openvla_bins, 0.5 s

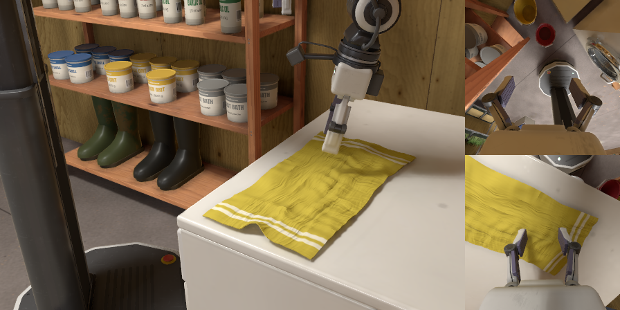R 166 -30 835, -18 86 48, 19 -45 87, 58. L 138 -404 1397, 4 89 45, 16 44 -89, 96. Camera 1252, -4 -89 -44

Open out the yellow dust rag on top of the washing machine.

104 142 94 125 67 101 146 128 128 128 128 128 128 255
